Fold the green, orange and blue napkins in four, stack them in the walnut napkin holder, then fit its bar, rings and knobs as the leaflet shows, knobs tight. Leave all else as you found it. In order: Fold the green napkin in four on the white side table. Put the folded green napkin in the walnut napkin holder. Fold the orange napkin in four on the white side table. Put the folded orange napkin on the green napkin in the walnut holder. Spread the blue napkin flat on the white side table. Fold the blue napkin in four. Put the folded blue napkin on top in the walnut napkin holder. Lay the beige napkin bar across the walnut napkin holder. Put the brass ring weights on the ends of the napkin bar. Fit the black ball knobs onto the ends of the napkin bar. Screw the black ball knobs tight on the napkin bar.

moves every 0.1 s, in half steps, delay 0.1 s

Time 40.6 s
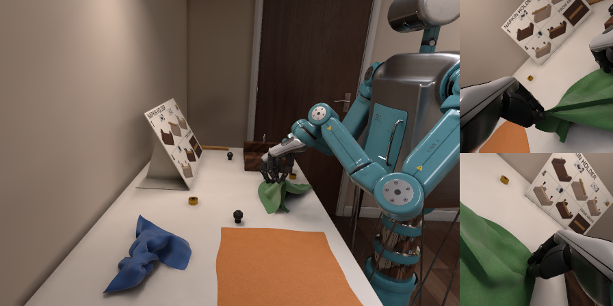C518 R544606504500600499404501528000t514535626i522552626m504549626e621580541 L542584455500600500600500490000t514463625i519449626m503452625e597568395

Rt503525492i498487495m501495497
Rm501494497
hold
hold
R500506504502496500500 L496496500
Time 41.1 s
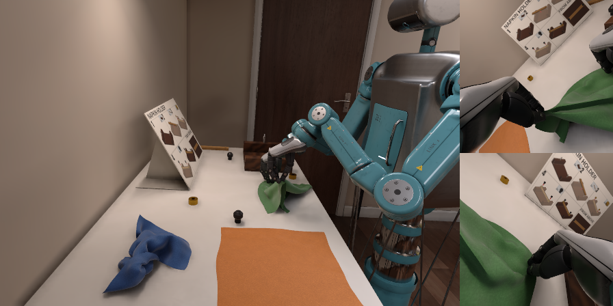C518 R544606504500600499404501528000t514537626i521550626m505550626e621580541 L542584455500600500600500490000t514463625i519449626m503452625e597568395

R497496506502492500500 L494490497
R493478505500486500500 L492480495
R489456505500482500500 L491470493
R481438504500478502500t503520492m500492496 L485466492
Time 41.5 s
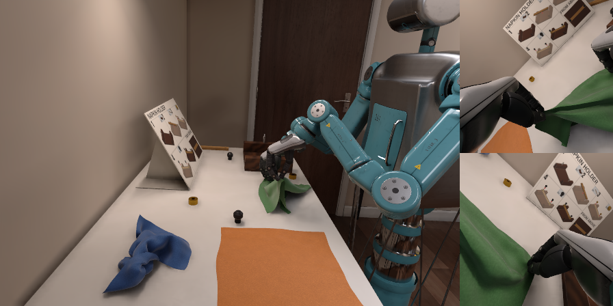C518 R543602505501600500402501521000t514540625i521546624m505551626e621579543 L541581454500600500600500490000t514463625i519449626m503452625e596568395

R474430503500476500500 L479466492
R465426505500478500500 L475470493e476478500
R459426504500480500500 L472474495
R453438503500484500500 L472480497
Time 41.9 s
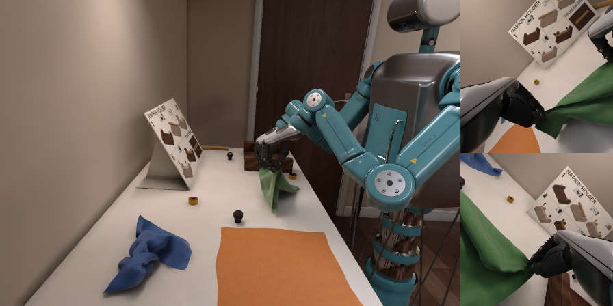C518 R535585506500600500400500504000t513540625i521546624m504550626e609573546 L536573453500600500600500490000t514463625i519449626m503452625e590563395

R449458503498486500500 L474490501
R443490502498490500500 L476500504
R441518502 L481510508
R444544500 L487520511
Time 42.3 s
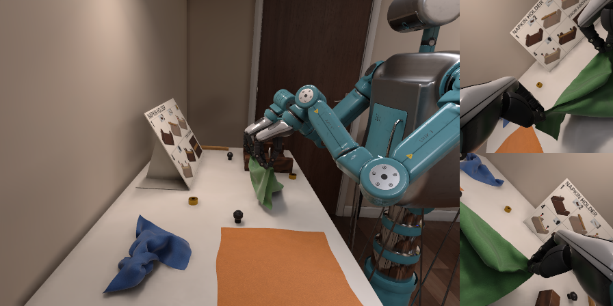C518 R525581506500600500400500496000t513541625i521546624m504551626e601569545 L531572453500600500600500490000t514463625i519449626m503452625e588561397

R450562499e493496493 L491528513
R458570498500504502500e497500492 L495530514
R468570497500506500500e496498498 L499530514
R476564496500506500500e494494503 L501528514
